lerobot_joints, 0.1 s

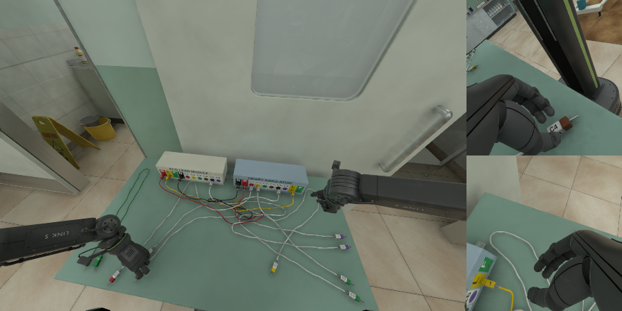R joints 101 70 -129 127 -126 70 3, 433 -309 172, 48 35 -80, -22 -84 -50, 19, tips 13 23 104, 20 55 106, 5 55 105, -8 34 55, -18 33 50. L joints 70 76 -125 105 -63 51 72, 229 329 30, -15 7 -99, 43 90 0, 19, tips 12 -23 104, 20 -55 105, 5 -55 105, -8 -34 55, -18 -32 50. Torso joints 802. Base. Camera 134 1 695, 70 0 -71, 1 -100 0
{"right_j1.pos": 101.2, "right_j2.pos": 70.5, "right_j3.pos": -129.1, "right_j4.pos": 126.6, "right_j5.pos": -125.8, "right_j6.pos": 69.7, "right_j7.pos": 3.4, "right_grip.pos": 24, "right_thumb_x.pos": 12.6, "right_thumb_y.pos": 23.2, "right_thumb_z.pos": 104.4, "right_index_x.pos": 20.1, "right_index_y.pos": 54.9, "right_index_z.pos": 105.7, "right_middle_x.pos": 5.3, "right_middle_y.pos": 55.1, "right_middle_z.pos": 105.3, "right_ring_x.pos": -8.5, "right_ring_y.pos": 34.2, "right_ring_z.pos": 55.4, "right_little_x.pos": -17.6, "right_little_y.pos": 33.0, "right_little_z.pos": 49.9, "left_j1.pos": 69.7, "left_j2.pos": 75.6, "left_j3.pos": -124.6, "left_j4.pos": 104.6, "left_j5.pos": -63.4, "left_j6.pos": 50.6, "left_j7.pos": 72.1, "left_grip.pos": 24, "left_thumb_x.pos": 12.2, "left_thumb_y.pos": -23.2, "left_thumb_z.pos": 104.5, "left_index_x.pos": 20.3, "left_index_y.pos": -54.8, "left_index_z.pos": 105.5, "left_middle_x.pos": 5.0, "left_middle_y.pos": -54.9, "left_middle_z.pos": 105.1, "left_ring_x.pos": -8.5, "left_ring_y.pos": -34.1, "left_ring_z.pos": 55.3, "left_little_x.pos": -17.9, "left_little_y.pos": -32.2, "left_little_z.pos": 49.7, "t1.pos": 802.2, "forward.pos": 0.0, "left.pos": 0.0, "turn_left.pos": 0.0}

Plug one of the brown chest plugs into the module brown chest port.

{"right_j1.pos": 101.2, "right_j2.pos": 70.4, "right_j3.pos": -129.1, "right_j4.pos": 126.6, "right_j5.pos": -125.8, "right_j6.pos": 69.7, "right_j7.pos": 3.5, "right_grip.pos": 24, "right_thumb_x.pos": 12.0, "right_thumb_y.pos": 22.7, "right_thumb_z.pos": 104.4, "right_index_x.pos": 20.1, "right_index_y.pos": 54.8, "right_index_z.pos": 105.8, "right_middle_x.pos": 5.6, "right_middle_y.pos": 55.7, "right_middle_z.pos": 105.1, "right_ring_x.pos": -8.5, "right_ring_y.pos": 34.2, "right_ring_z.pos": 55.4, "right_little_x.pos": -18.2, "right_little_y.pos": 33.1, "right_little_z.pos": 49.1, "left_j1.pos": 67.5, "left_j2.pos": 73.9, "left_j3.pos": -124.9, "left_j4.pos": 102.6, "left_j5.pos": -63.1, "left_j6.pos": 48.4, "left_j7.pos": 70.7, "left_grip.pos": 24, "left_thumb_x.pos": 11.7, "left_thumb_y.pos": -23.6, "left_thumb_z.pos": 104.1, "left_index_x.pos": 20.3, "left_index_y.pos": -54.7, "left_index_z.pos": 105.5, "left_middle_x.pos": 5.0, "left_middle_y.pos": -54.9, "left_middle_z.pos": 105.8, "left_ring_x.pos": -8.5, "left_ring_y.pos": -33.9, "left_ring_z.pos": 54.6, "left_little_x.pos": -17.6, "left_little_y.pos": -32.3, "left_little_z.pos": 49.8, "t1.pos": 802.3, "forward.pos": 0.1, "left.pos": 0.2, "turn_left.pos": 0.0}
